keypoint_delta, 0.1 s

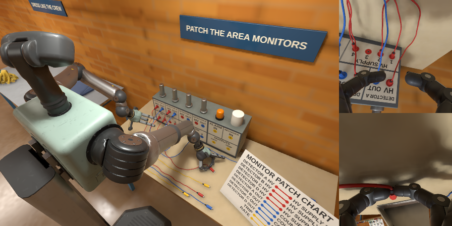R 163 1068 630, 42 81 -41, 80 -12 59, 3, tips 0 -17 126, 23 101 131, 0 4 128, -23 100 131. L -259 868 898, 29 82 50, -90 5 44, 27, tips 0 23 129, 23 -100 131, 0 -22 130, -23 -103 129. Base. Camera 1071, -6 68 73, 100 9 0

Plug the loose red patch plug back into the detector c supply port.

R500503499506499504498500499t500504500i500493506m500495498r500494505 L500500500497500503505500499t500501500i500497497m500500501r500499500 B500500500
